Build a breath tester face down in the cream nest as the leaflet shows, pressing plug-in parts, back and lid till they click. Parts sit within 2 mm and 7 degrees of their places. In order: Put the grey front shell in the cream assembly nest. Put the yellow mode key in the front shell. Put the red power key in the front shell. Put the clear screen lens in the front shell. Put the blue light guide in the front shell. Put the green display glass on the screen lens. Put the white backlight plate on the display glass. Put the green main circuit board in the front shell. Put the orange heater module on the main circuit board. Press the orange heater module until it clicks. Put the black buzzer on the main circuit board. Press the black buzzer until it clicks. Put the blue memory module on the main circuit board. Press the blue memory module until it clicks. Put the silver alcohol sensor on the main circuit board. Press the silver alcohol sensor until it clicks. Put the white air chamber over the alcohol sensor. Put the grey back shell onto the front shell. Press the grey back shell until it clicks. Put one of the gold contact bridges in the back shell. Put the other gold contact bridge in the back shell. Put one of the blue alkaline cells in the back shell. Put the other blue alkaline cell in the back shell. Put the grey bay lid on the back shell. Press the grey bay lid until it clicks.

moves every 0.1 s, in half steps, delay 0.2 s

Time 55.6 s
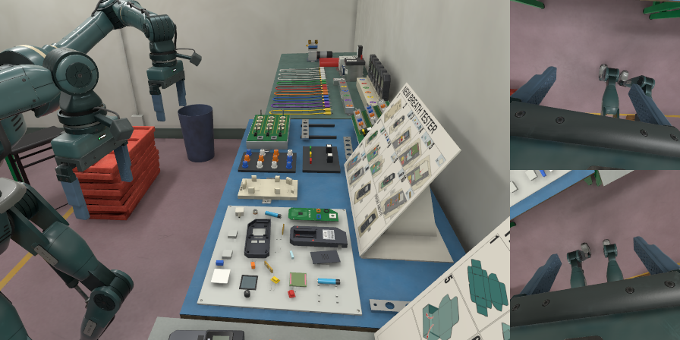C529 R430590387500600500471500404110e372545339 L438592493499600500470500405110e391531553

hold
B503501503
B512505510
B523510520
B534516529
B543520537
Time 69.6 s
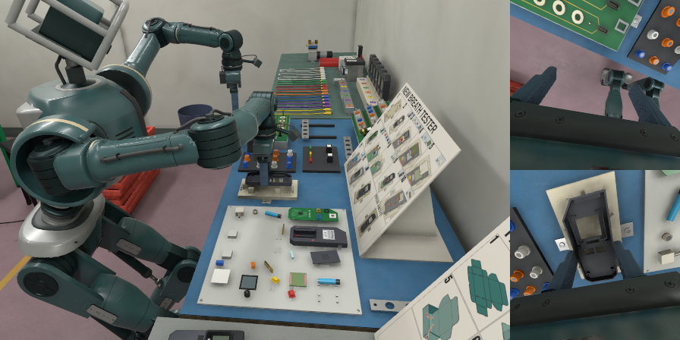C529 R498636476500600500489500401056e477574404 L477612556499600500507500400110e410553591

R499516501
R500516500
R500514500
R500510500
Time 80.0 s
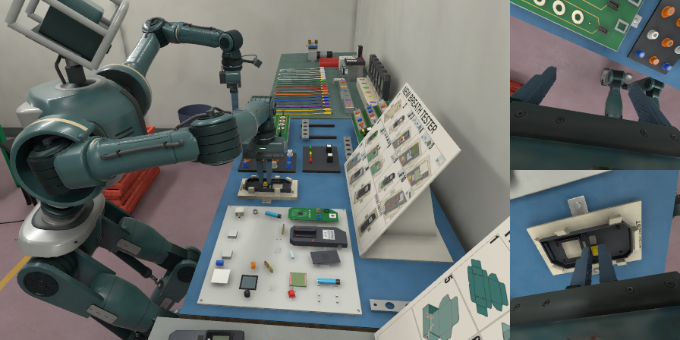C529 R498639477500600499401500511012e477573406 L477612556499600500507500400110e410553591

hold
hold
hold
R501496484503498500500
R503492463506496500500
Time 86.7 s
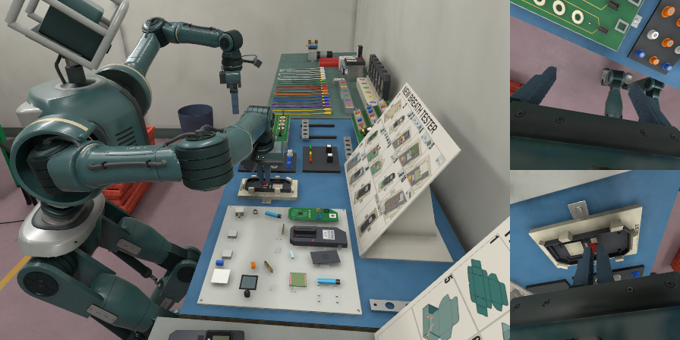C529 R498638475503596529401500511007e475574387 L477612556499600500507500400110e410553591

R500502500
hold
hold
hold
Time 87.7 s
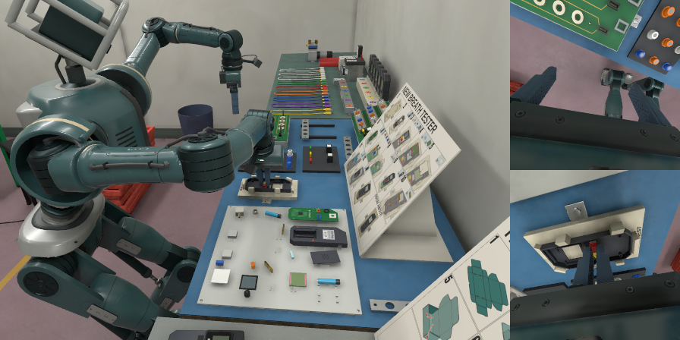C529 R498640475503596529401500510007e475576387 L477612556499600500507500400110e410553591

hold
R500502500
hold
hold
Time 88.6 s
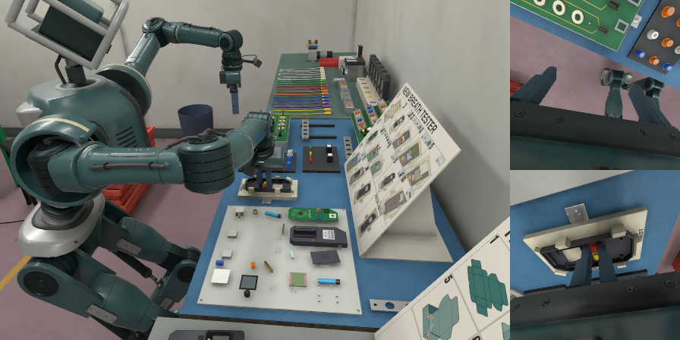C529 R498641475503596529401500511012e475576387 L477612556499600500507500400110e410553591

R500494500
R500488500
R500486497
R500486494
R499492496
R499498499
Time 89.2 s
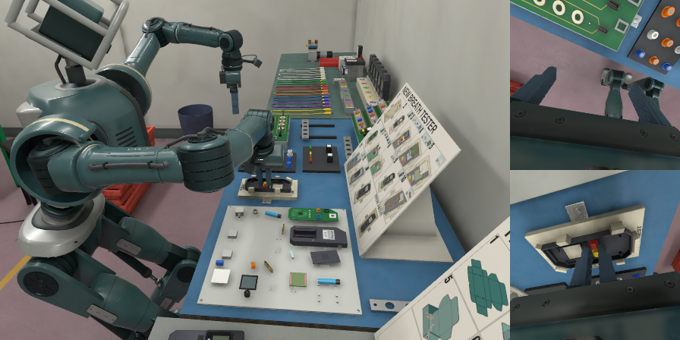C529 R498639475503596529401500511012e475575387 L477612556499600500507500400110e410553591

hold
hold
R497492483499500501532
R496486462496500501500
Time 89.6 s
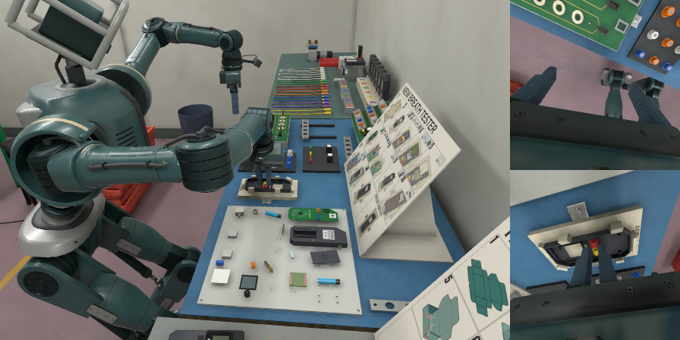C529 R498638474503596529401500511012e475575386 L477612556499600500507500400110e410553591

R493486439493500501500
R490490419490500501500
R489492398490500501500e463486426
R488494383490500501500e452488415
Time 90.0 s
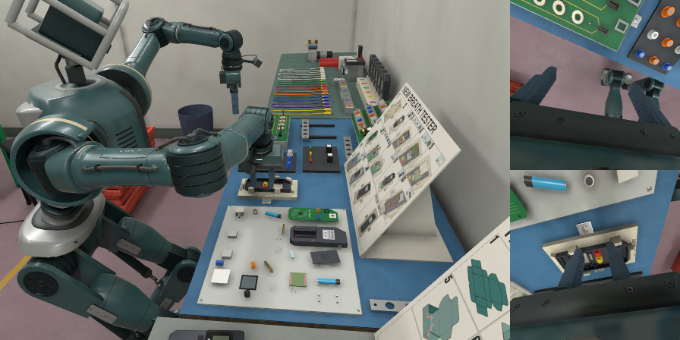C529 R497636464503597525401500511039e473573380 L477612556499600500507500400110e410553591

R486496376489500503500e446496415
R485500374487500501500e441504418
R486502376487498501500e438504426
R486502376489498503500
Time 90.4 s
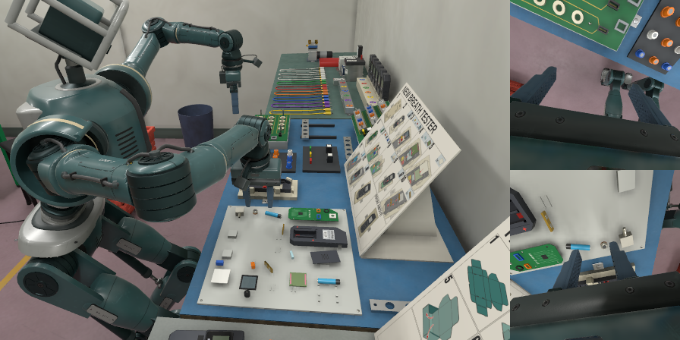C529 R494634438502598517401500511044e463571363 L477612556499600500507500400110e410553591

R486502376489500503500
R486506378487502501500
R488510388487500501500
R489512401489500503500
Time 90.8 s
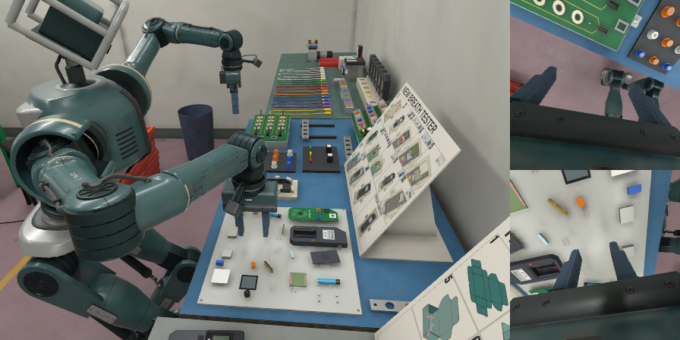C529 R491635411501600509401500511044e447574346 L477612556499600500507500400110e410553591

R492514418490500501500
R494516435493500501500
R496518459494500500500
R497520477
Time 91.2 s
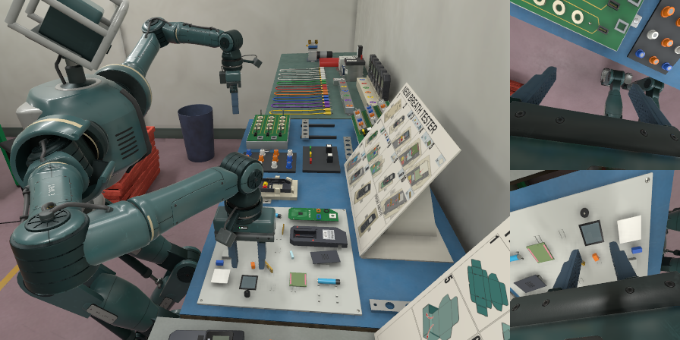C529 R489638390500600502401500511044e434578338 L477612556499600500507500400110e410553591

R499514490497500500500
R500504497499500501500
hold
hold
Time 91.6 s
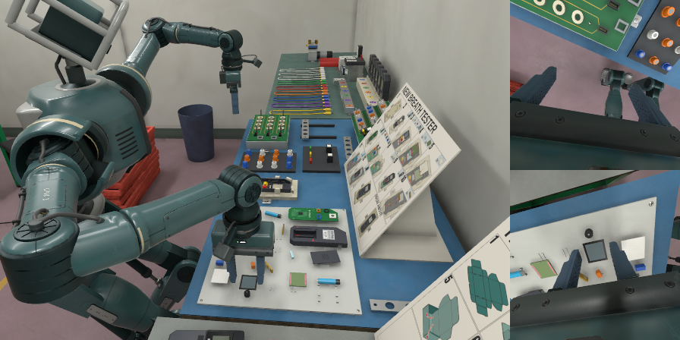C529 R488641386500600500401500511044e431579336 L477612556499600500507500400110e410553591

hold
R503510508e506490503
R504520516e516496507
R503518511e508502503
R500514503
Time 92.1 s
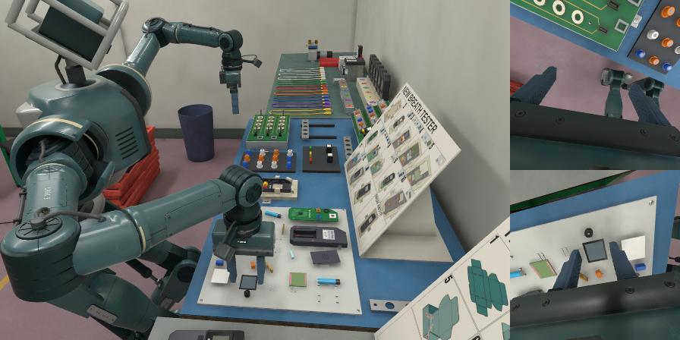C529 R488642386500600500401500511044e432579337 L477612556499600500507500400110e410553591

R500508500
R500506500
R500504500
hold
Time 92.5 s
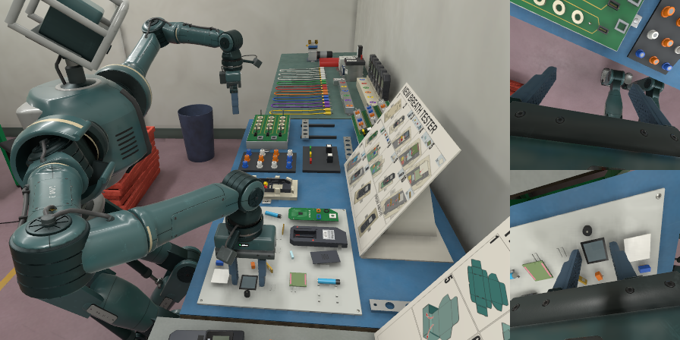C529 R489645388500600500401500511044e434579337 L477612556499600500507500400110e410553591

hold
R500504500500500500489
hold
hold
hold
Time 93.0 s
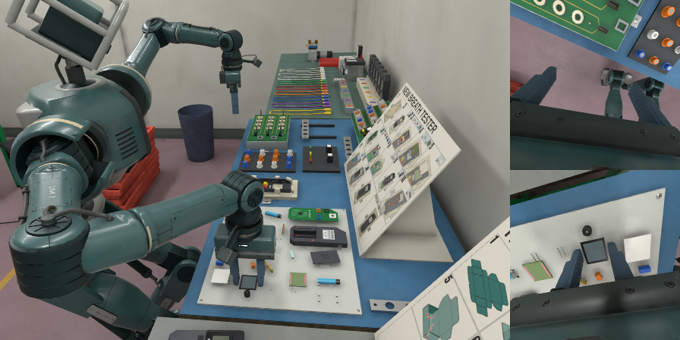C529 R489645388500600500401500511035e433579337 L477612556499600500507500400110e410553591

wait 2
R501486504
R501468513
R508464542
R517470574
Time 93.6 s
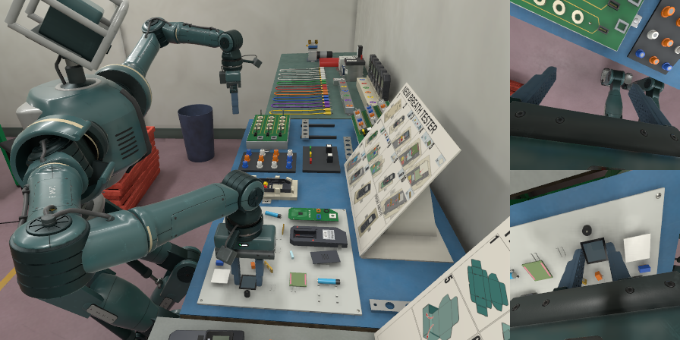C529 R489644388500600500401500511034e434579338 L477612556499600500507500400110e410553591

R522478599e575472550
R525486613e585472565
R527490623e586476578
R528494625e582480588
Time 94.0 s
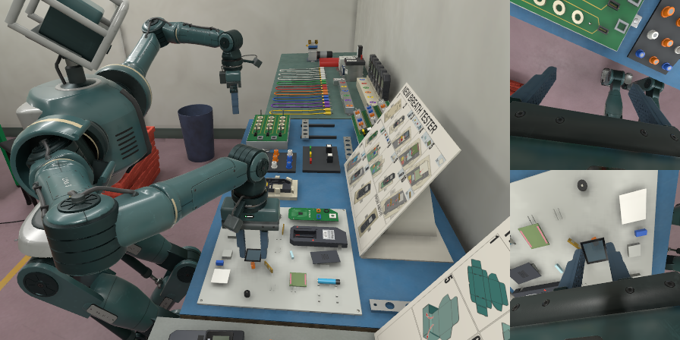C529 R492637403500600500401500511034e445574344 L477612556499600500507500400110e410553591

R527496623e575486595
R527498623e566492601
R528500625e558496606
R527500623
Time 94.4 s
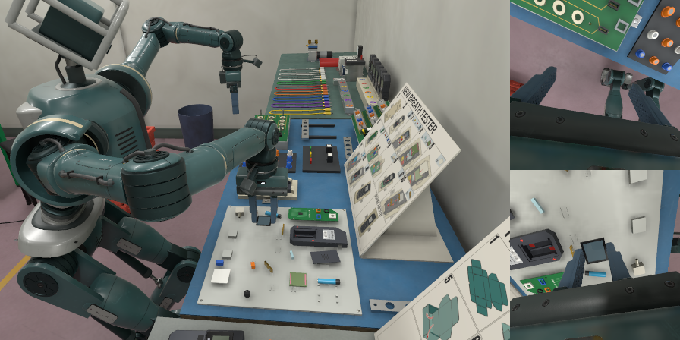C529 R498636430499600499401499511034e463570364 L477612556499600500507500400110e410553591

R524502615
R522504605
R521504589
R517506571
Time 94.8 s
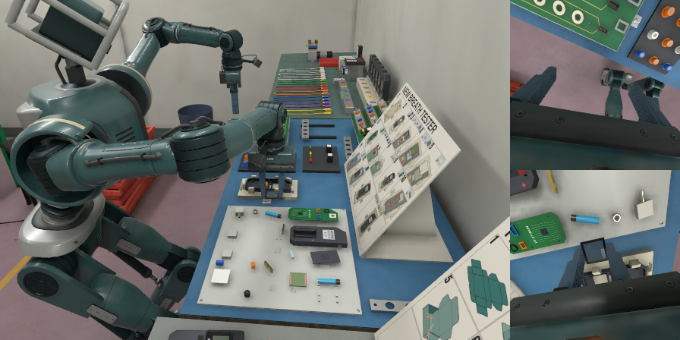C529 R503636457499600499401499511034e474570388 L477612556499600500507500400110e410553591

R511512548
R507516530
R504512513
R503508503
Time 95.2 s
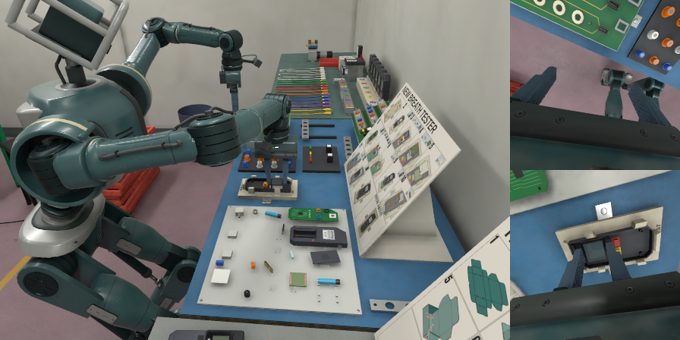C529 R506638473499600500401499511034e477573405 L477612556499600500507500400110e410553591

hold
hold
hold
R500504500
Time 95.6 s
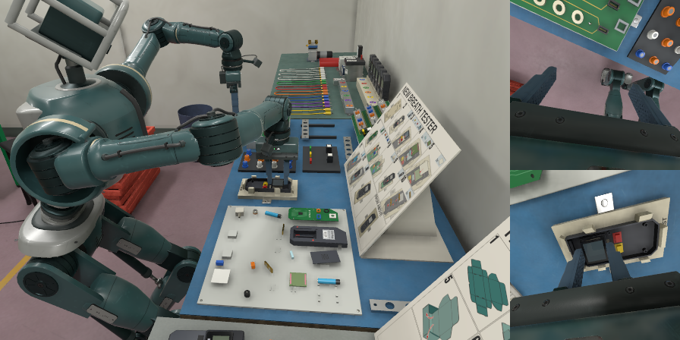C529 R507640475500600500401500511034e478574406 L477612556499600500507500400110e410553591

R500508500
R500512500
R500512500
R499508499
R500504500
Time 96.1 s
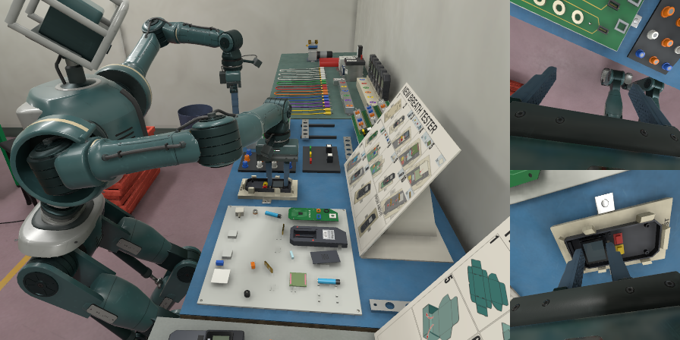C529 R507641475500600500401500511034e478575406 L477612556499600500507500400110e410553591

R500502500
R500502500
hold
hold
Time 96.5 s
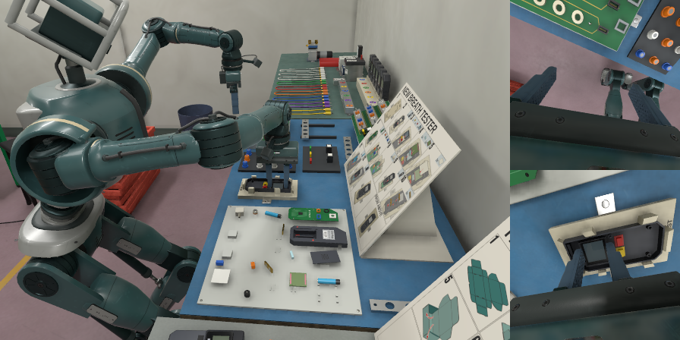C529 R507642475500600500401500511034e478575406 L477612556499600500507500400110e410553591

R500500500500500500504
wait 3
R500498500
R500492500
R500486497
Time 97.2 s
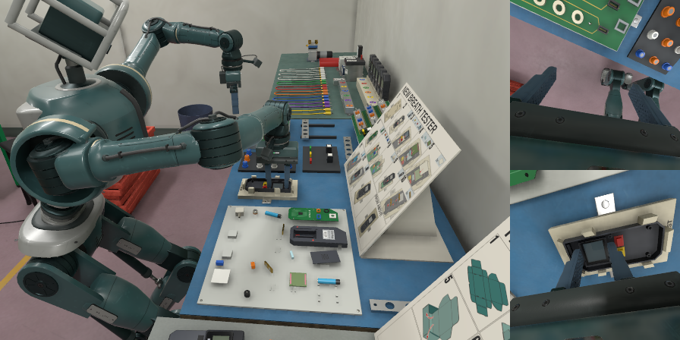C529 R507642475500600500401500511038e478575406 L477612556499600500507500400110e410553591

R500482494
R500486494
hold
hold
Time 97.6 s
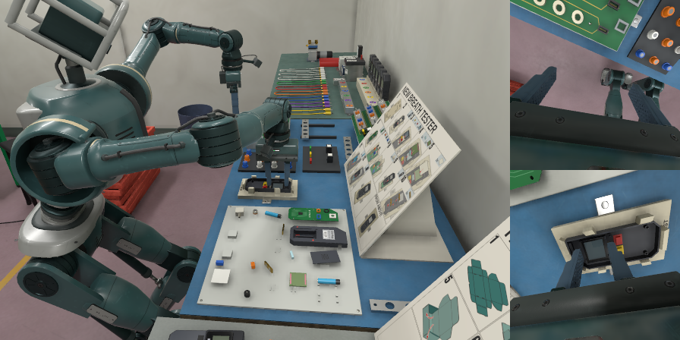C529 R507640475500600500401500511038e478574406 L477612556499600500507500400110e410553591

hold
R501492484501498501476
R503484466501496501500
R503484443501494499500
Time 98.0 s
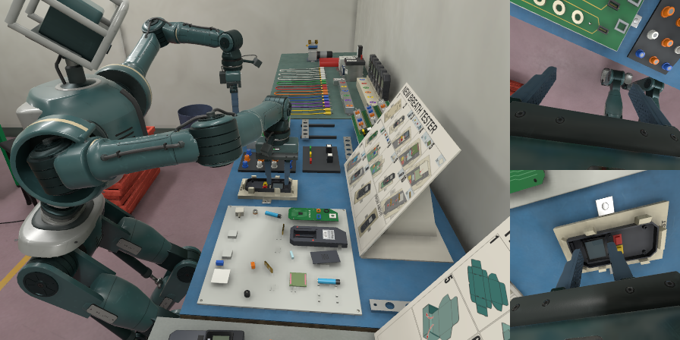C529 R507639474500600500401500511038e477573405 L477612556499600500507500400110e410553591

R503488424500492500500
R506492404500490500500e483488421
R509494390500488500500
R509496381500488500500
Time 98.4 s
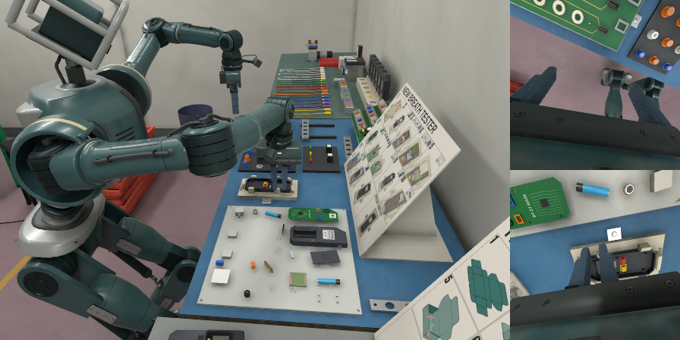C529 R508636460500600501400500506014e476572394 L477612556499600500507500400110e410553591

R507498380499488501500
R507502383499490501500
R507504385499490501500
R507504394497490500500
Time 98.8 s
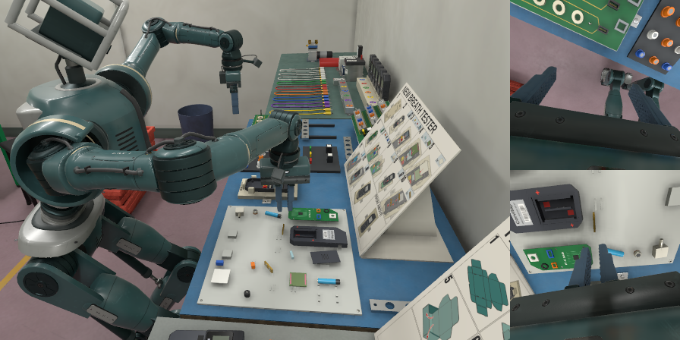C529 R510635434500600501400500496014e469571373 L477612556499600500507500400110e410553591

R506506407499490499500e462504448
R504508425500492500500e469504460
R504512439500494500500e475504472
R503516460499496501500e487510484
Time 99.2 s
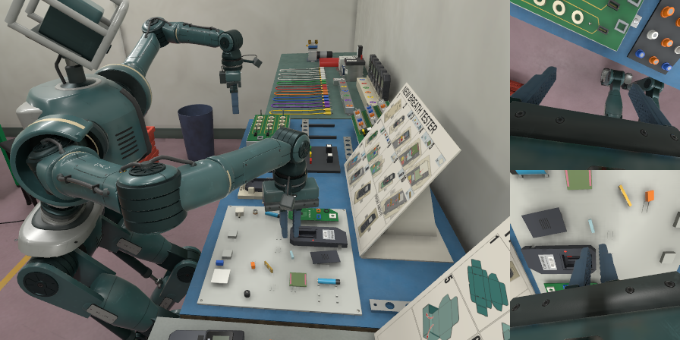C529 R512636411500600500401500489014e460573358 L477612556499600500507500400110e410553591

R501514479499496501500e496510493
R501510490e496500496
Re499502499
hold
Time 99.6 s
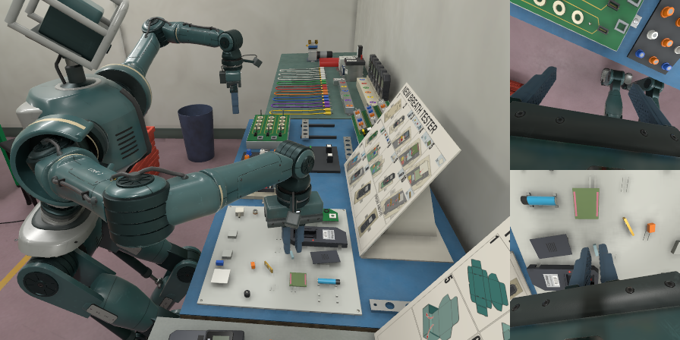C529 R512639404499600500401499485014e456575354 L477612556499600500507500400110e410553591

hold
R499510510500504500500
R497520520500506500500
R499518516
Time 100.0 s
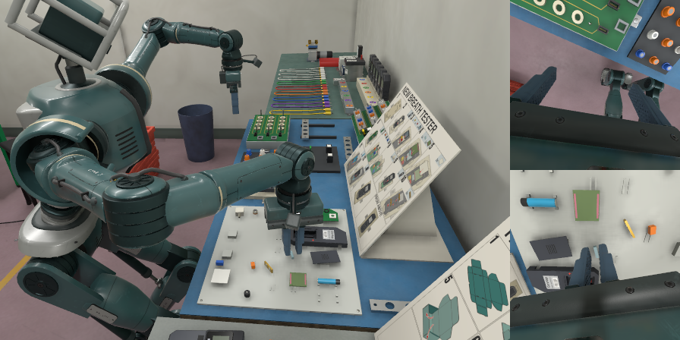C529 R512640404499600500401499486014e456575354 L477612556499600500507500400110e410553591

R500512506
R500508500
R500506500
hold
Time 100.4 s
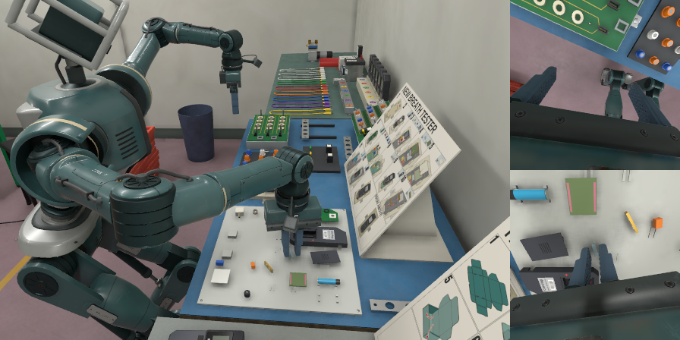C529 R512643406499600500401499488014e457576355 L477612556499600500507500400110e410553591

hold
hold
R500500500500500500493
hold
hold
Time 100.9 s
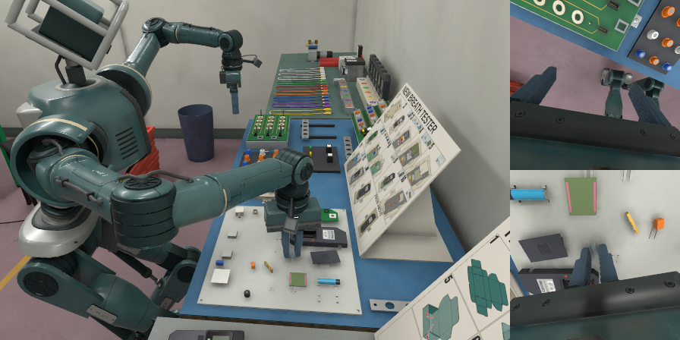C529 R512644406499600500401499488014e458577355 L477612556499600500507500400110e410553591

hold
hold
hold
R499482501
R499466510500502500500
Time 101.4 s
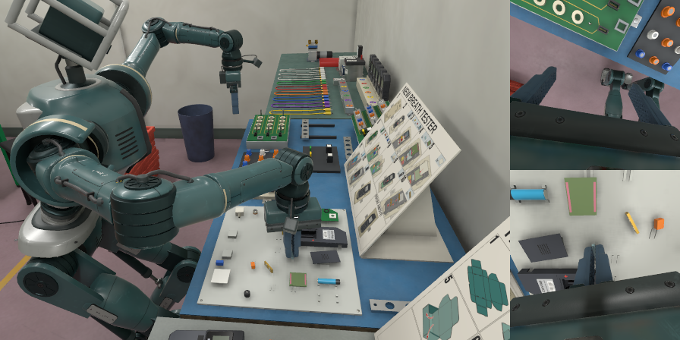C529 R512644406499600500401499488005e458577355 L477612556499600500507500400110e410553591

R496464538499504501500
R490472569499508504500
R487478595500510506500e541478558
R484484612500510508500
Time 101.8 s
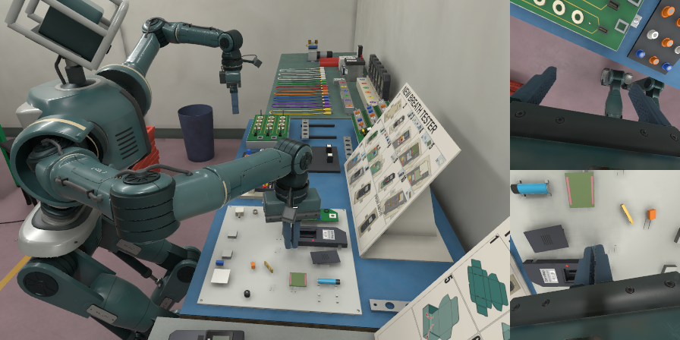C529 R511638410499600500401499490005e459575357 L477612555499600500507500400110e410553591

R484492620500510508500
R484496620501510507500
R484500620501510507500
R483502619501510507500
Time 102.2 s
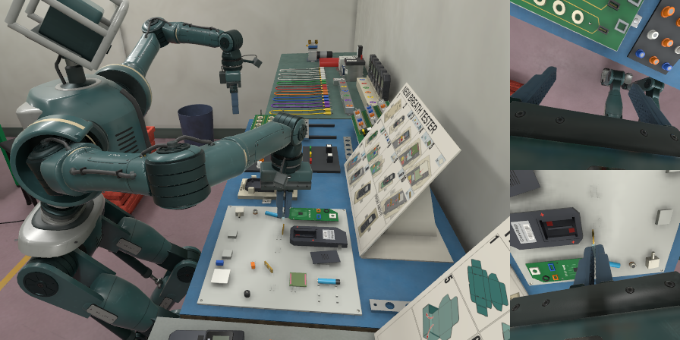C529 R508635434493600499400493497005e468571372 L477612556499600500507500400110e410553591

R486504610500510506500
R487504598501508504500e517502582
R488508582501508504500e510504569
R491510568501508504500e507508561
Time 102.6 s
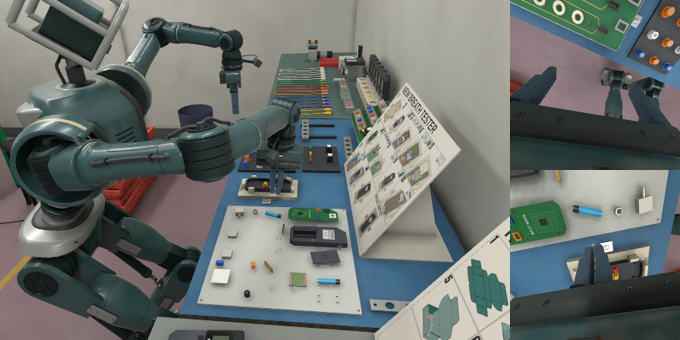C529 R504635459488599500401488505005e476572392 L477612556499600500507500400110e410553591

R494516548501506504500
R496520527
R499516510
R500508503
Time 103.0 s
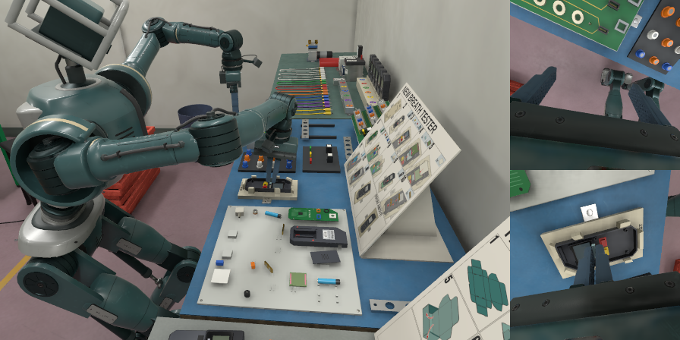C529 R502637475484599501402484511005e478574406 L477612556499600500507500400110e410553591

hold
R500502500
hold
hold
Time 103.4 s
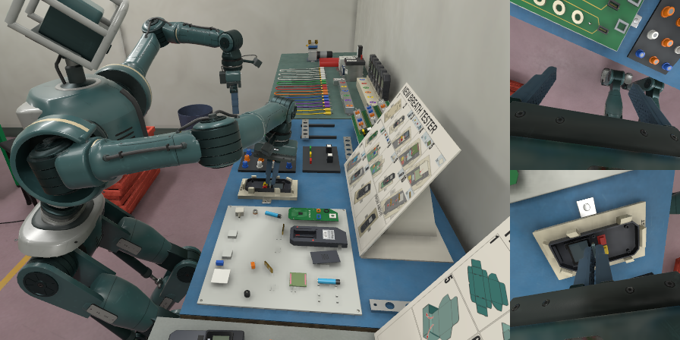C529 R502640476484599502402484511005e478575407 L477612556499600500507500400110e410553591

hold
R500502500
R499506499
R499508499
R500506500
R500504500
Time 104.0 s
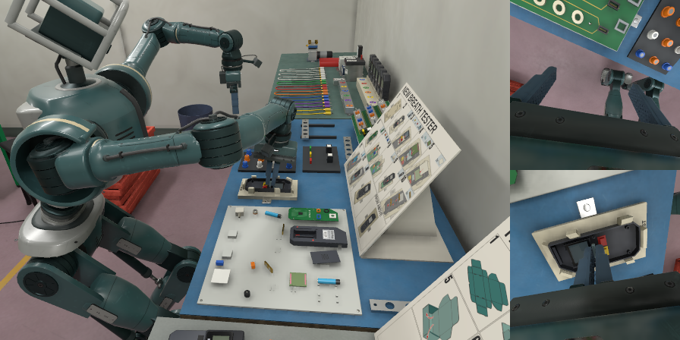C529 R502641476484599502402484511005e478576407 L477612556499600500507500400110e410553591

hold
R501502499
hold
hold
hold
